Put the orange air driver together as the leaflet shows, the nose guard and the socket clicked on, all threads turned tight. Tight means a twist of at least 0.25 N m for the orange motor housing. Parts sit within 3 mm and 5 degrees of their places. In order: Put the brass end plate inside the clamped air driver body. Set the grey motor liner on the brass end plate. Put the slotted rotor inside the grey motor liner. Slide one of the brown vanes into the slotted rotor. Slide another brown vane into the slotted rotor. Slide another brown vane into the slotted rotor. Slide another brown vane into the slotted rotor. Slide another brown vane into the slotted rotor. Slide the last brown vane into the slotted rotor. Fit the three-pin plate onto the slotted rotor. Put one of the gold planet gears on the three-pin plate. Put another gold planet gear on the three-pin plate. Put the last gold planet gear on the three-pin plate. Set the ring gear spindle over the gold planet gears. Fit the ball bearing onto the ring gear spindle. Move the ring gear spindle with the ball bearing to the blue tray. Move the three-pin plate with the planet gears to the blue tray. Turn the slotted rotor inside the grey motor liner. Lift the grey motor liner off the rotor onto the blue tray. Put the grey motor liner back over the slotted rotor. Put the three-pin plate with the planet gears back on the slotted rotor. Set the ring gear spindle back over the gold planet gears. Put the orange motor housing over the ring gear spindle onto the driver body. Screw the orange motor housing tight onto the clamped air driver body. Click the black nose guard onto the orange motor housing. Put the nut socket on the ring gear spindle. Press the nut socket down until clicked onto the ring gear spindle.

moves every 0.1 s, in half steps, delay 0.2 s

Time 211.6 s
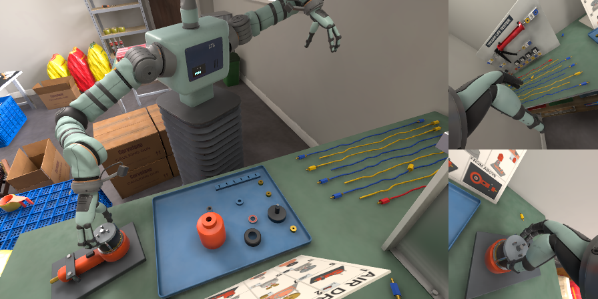C540 R408626323501600499487499401056t513506605i520575605m505575605e364589405 L578565449500600500433500575081t513510603i518411604m503410605e585538536

hold
R500488503
R500474503
R500466503
R500464503
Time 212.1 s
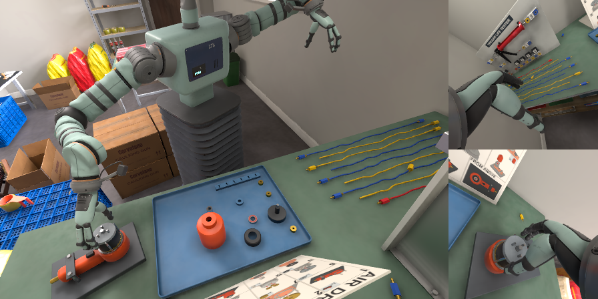C540 R408625323501600499487499401068t513499605i521579605m505580605e364588405 L578565449500600500433500575081t513510603i518411604m503410605e585538536

R501472501
R501484501
hold
hold
hold
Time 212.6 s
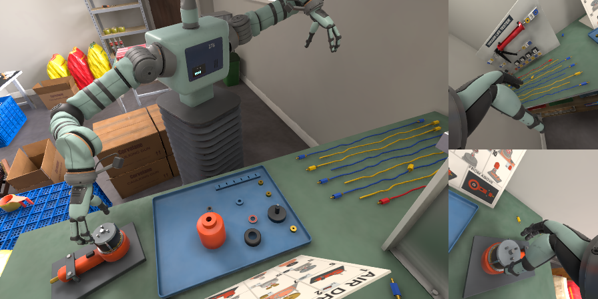C540 R408619323501600499487499401068t513499605i521580605m505580605e363585404 L578565449500600500433500575081t513510603i518411604m503410605e585538536

R517482509500494500500t499504500i499494500m500494500
R539470516500488500500t499510500i499488500m500489500
R564472526500480500500t500511500i500488500m500488500
R588482534500474500500t500510500i500488500m500488500
R599490537500472500500t500509500i500488500m500488500
R603494539500470500500t500509500i500495500m500495500e529500466
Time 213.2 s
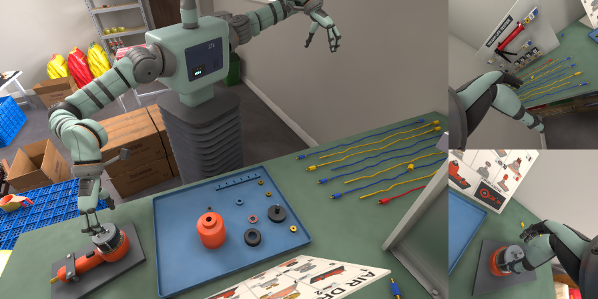C540 R416615326500600499496499400051t513507605i520570605m505571605e364582401 L578565449500600500433500575081t513510603i518411604m503410605e585538536

R604496538501470499500t500509500i500495500m500495500
R603498539501470499500t500501500
R603496539500470497500t500504499i500494499m500494499
R604496541500470497500t500501500i500499500m501500500e556522460
R604496541501468499500t500506499i500498500m500499500e564530461
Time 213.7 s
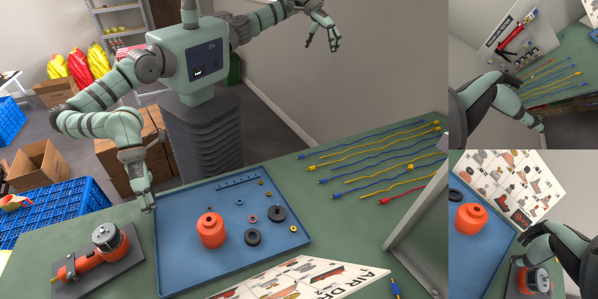C540 R444614336500600499524499403029t513518605i520559605m505560605e372581392 L578565449500600500433500575081t513510603i518411604m503410605e585538536

R606496539501468499500t500501500i500502500e571532462
R606498539500470500500i500501500e578532464
R606498539500470500500e582532469
R606496539500470497500e586532473
R606496539500470497500e589528479
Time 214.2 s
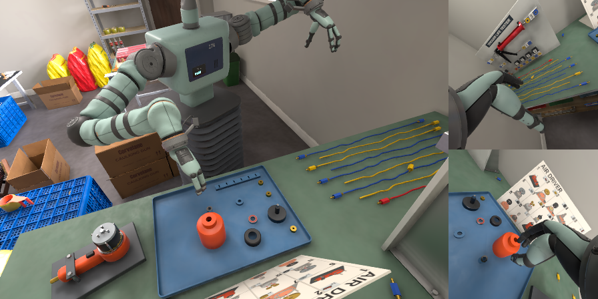C540 R473614346500600500550500413024t513521604i520558605m505558605e390587381 L578565449500600500433500575081t513510603i518411604m503410605e585538536

R603498539501468499500e591524485
R603500539500468500500e593522489
R600514539499470499500
R595532536500472497500
R575558529501476499500
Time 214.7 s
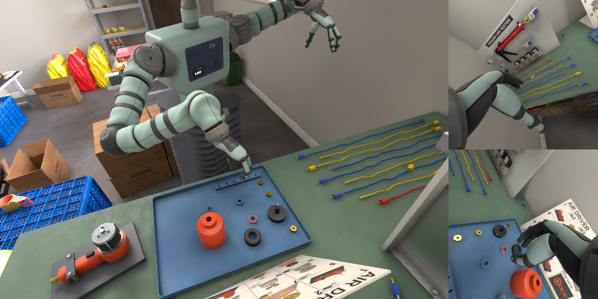C540 R501614356499600500573501431025t513521604i520558605m505558605e414594376 L578565449500600500433500575081t513510603i518411604m503410605e585538536

R553582520499480499500
R526594511499482499500
R507594505500486497500
R499578501499492499500
R499556501500496500500
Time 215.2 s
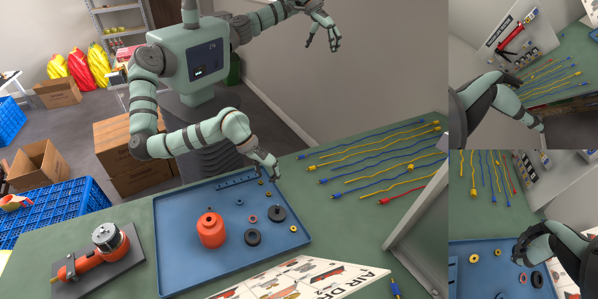C540 R519632362499600500586501449025t513521604i520558605m505558605e427604380 L579565449500600500433500575081t513510603i518411604m503410605e585538536

R499528501
hold
hold
hold
hold
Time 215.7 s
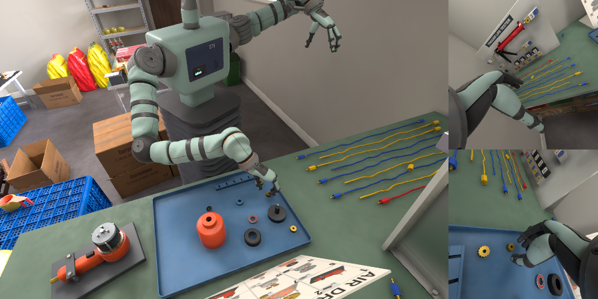C540 R520645363500600500588500452025t513521604i520558605m505558605e426609384 L578565449500600500433500575081t513510603i518411604m503410605e585538536

hold
hold
R499498499
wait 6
R507510505
R515522508
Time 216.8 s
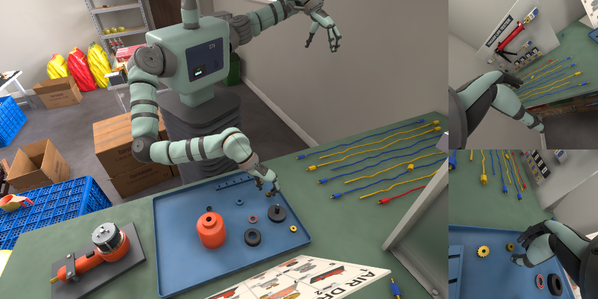C540 R520645362500600500588500452025t513521604i520558605m505558605e426609384 L578565449500600500433500575081t513510603i518411604m503410605e585538536

R511524506
R503518503
R499510501
hold
hold
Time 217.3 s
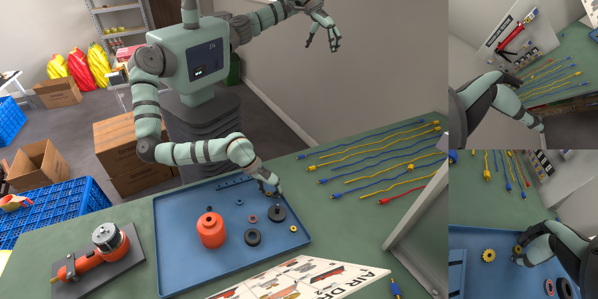C540 R522651363500600500588501452025t513521604i520558605m505558605e428611386 L579565449500600500433500575081t513510603i518411604m503410605e585538536

hold
Rt500505500i500496500m500495500
hold
Rt500505500i500495500
Rt500504500i500495500m500495500
Rt500504500i500495500m500495500
Rt500504500i500495500
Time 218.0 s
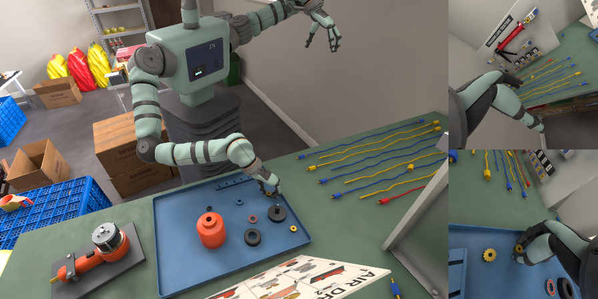C540 R522651363500600500588500452016t513525604i520554605m505553605e428611386 L578565449500600500433500575081t513510603i518411604m503410605e585538536

Rt500501500i500499500m501500500
Rt500505498i499498499m500499499
Rt501510497i499497499m500497498
Rt501512496i499495498m500495497
Rt501510497m500495498
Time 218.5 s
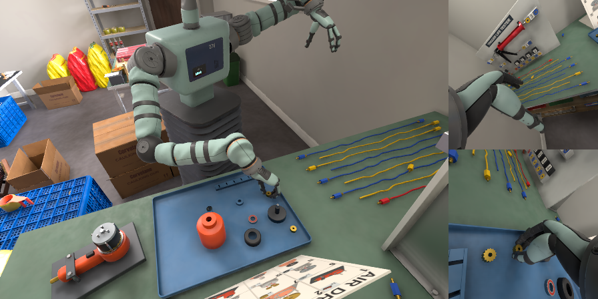C540 R522651363500600500588500452012t513526605i520551606m505551606e428611386 L578565449500600500433500575081t513510603i518411604m503410605e585538536

Rt501510497i499494498m500494498
hold
hold
R499472501
R499444501499502499500
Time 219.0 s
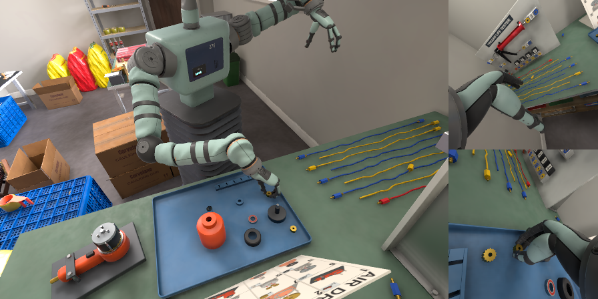C540 R522651363500600500588500452010t513528604i520550605m506550605e428611386 L578565449500600500433500575081t513510603i518411604m503410605e585538536

R499420501500506500500
R496402501500508500500
R489394497500508500500
R478396493500508500500
R454410485500510500500
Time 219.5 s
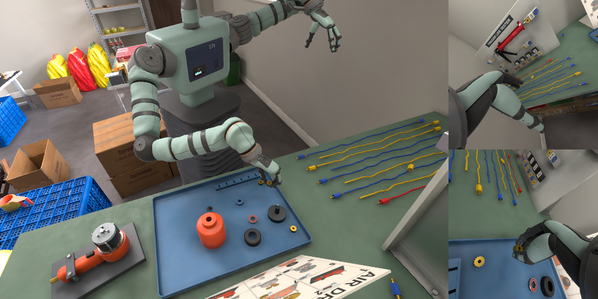C540 R522635363500600500586500449010t513528604i520550605m506550605e429606382 L578565449500600500433500575081t513510603i518411604m503410605e585538536

R430428477501512501500
R411454470501514501500
R401478465500516500500
R397492464500518500500e412488510
R396496462501518501500e413488517
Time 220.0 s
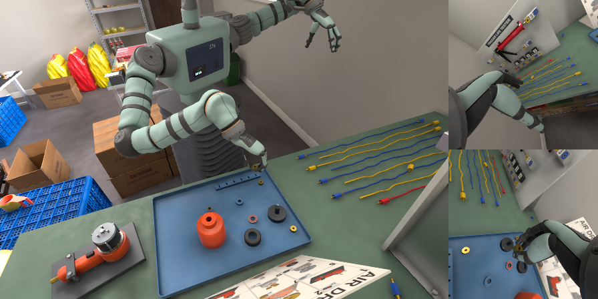C540 R507614358500600500580500440010t513528604i520550605m506550605e418595376 L579565449500600500433500575081t513510603i518411604m503410605e585538536

R396498462501516501500
R397500464500516500500
R397500464500518500500
R398498465500518503500e425478533
R398496465500516503500e433482536
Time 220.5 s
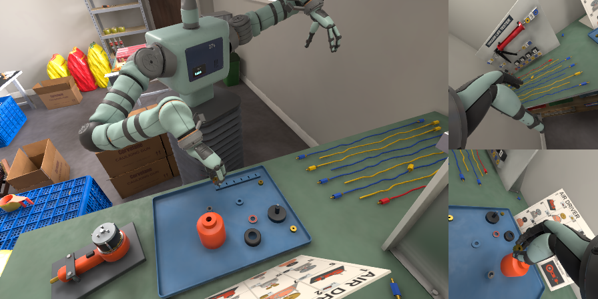C540 R479613348501600500570499428010t513528604i520550605m506550605e393590381 L578565449500600500433500575081t513510603i518411604m503410605e585538536

R398498465500516500500e439484539
R397498464500518500500e443484541
R397498464499518501500e453492540
R398498465500516503500e461500538
R398500465500516503500e467502535
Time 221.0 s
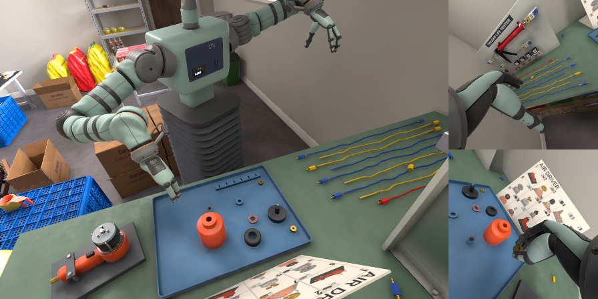C540 R451613337501600500557500418010t513528604i520550605m506550605e374584391 L578565449500600500433500575081t513510603i518411604m503410605e585538536

R397500464499518501500e473504533
R398502465499518501500e479510530
R405508467500516500500e486516526
R417516470501514501500
R446528482500510503500
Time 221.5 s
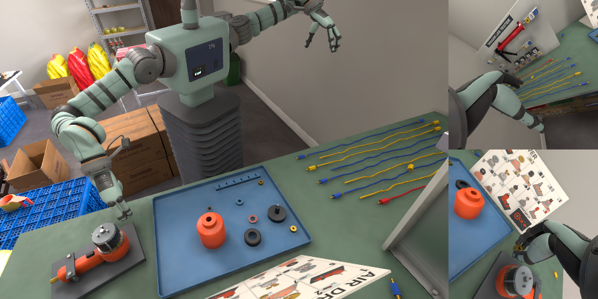C540 R424614327501600500544500410010t513528604i520550605m506550605e365585402 L578565449500600500433500575081t513510603i518411604m503410605e585538536

R475534493499506501500
R492522500
hold
hold
Rt502510497
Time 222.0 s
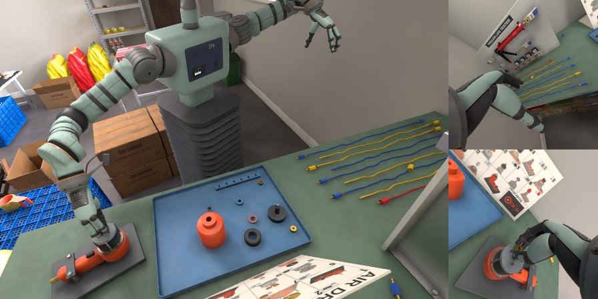C540 R411620322500600500537500407010t513528604i520550605m506550605e364590405 L578565448500600500433500575081t513510603i518411604m503410605e585538536

hold
hold
hold
hold
R501496504
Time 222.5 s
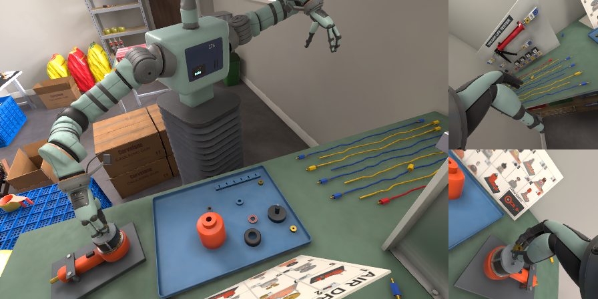C540 R411620322500600500537500407010t514528604i520550605m506550605e364590405 L578565449500600500433500575081t513510603i518411604m503410605e585538536

hold
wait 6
R500500503500500503500
R501502504498500504500
R501500504
R500500503
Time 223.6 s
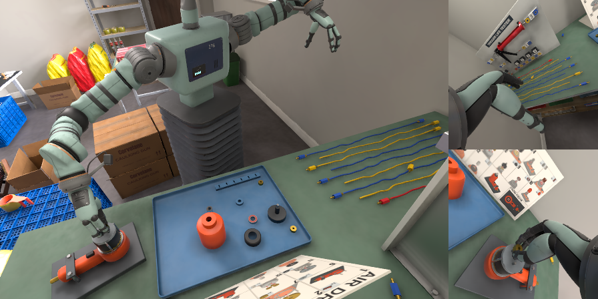C540 R411621322499600500537500407010t514528604i520550605m506550605e364590405 L578565449500600500433500575081t513510603i518411604m503410605e585538536

R499500501
R499500501
R500500503
R500502503
R500506503
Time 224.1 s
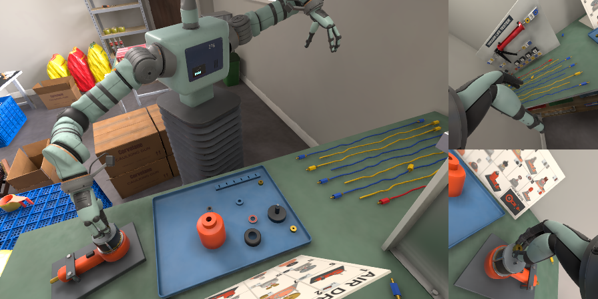C540 R411622323498600499537500407010t514528604i520550605m506550605e364590406 L578565449500600500433500575081t513510603i518411604m503410605e585538536

R500506503
R500506503
hold
R500498503
hold
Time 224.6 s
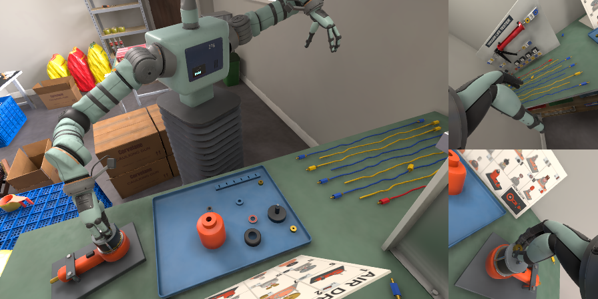C540 R411624323498600499537500407010t514528604i520550605m506550605e364591406 L578565449500600500433500575081t513510603i518411604m503410605e585538536

hold
Rt500505499i500498500m500497499
Rt501500500i500499500m500499500
R500496503t500499500i500501500m500501500
Rt500498500i500502500m500502500
Rt500498500i500503500m500502500
Rt500497500i500503500m500503500
Rt500494500i500506500m500507500
Rt499495500
